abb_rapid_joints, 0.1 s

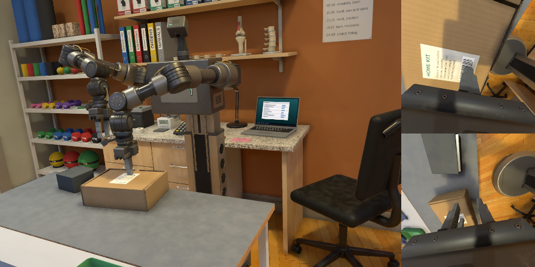R joints 117 31 -115 121 -63 7 83, 488 -188 222, 14 10 -98, -98 -10 -15, 40. L joints 97 -7 -118 65 -67 21 83, 563 1 96, -6 -1 -100, -99 -16 6, 0. Torso joints 744. Base. Camera 1538 858 546, -86 -46 -24, -45 89 -7
T_ROB_R: MoveAbsJ [117.2,30.7,-115.0,120.6,-63.5,6.6,82.5], vmax, fine, tool0;
T_ROB_R: g_MoveTo 40.1;
T_ROB_L: MoveAbsJ [96.5,-7.2,-117.6,65.4,-66.8,20.6,83.4], vmax, fine, tool0;
T_ROB_L: g_MoveTo 0.0;
Set_torso [744.2];
Set_base [0.0,0.0,0.0];

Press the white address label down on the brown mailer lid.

T_ROB_R: MoveAbsJ [117.2,30.8,-115.0,120.7,-63.5,6.7,82.6], vmax, fine, tool0;
T_ROB_L: MoveAbsJ [97.5,-6.3,-116.9,68.5,-66.3,16.0,85.5], vmax, fine, tool0;
